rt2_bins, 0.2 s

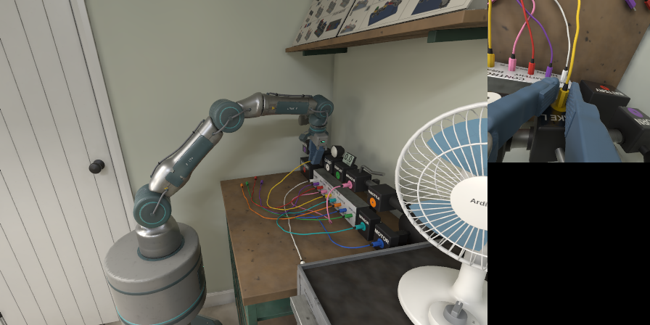R 696 180 151, 0 25 -97, -2 97 25, 16. Base. Camera 268 -860 568, 11 93 -35, 99 -14 -7

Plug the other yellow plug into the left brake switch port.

0 128 129 130 128 128 128 211 128 128 128
